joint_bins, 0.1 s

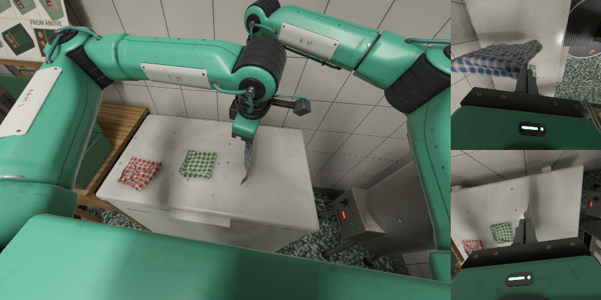R joints 99 12 -89 73 -91 90 60, 698 -1 325, 17 0 -98, 1 -100 0, 2. L joints 99 19 -82 121 -91 98 -2, 443 1 325, 25 1 -97, -94 24 -24, 2. Torso joints 720. Base. Head 9 52. Camera 131 11 654, 61 9 -79, 15 -99 0

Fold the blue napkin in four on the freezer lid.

125 128 128 128 127 124 129 7 126 129 125 130 126 129 128 6 128 128 128 128 128 128
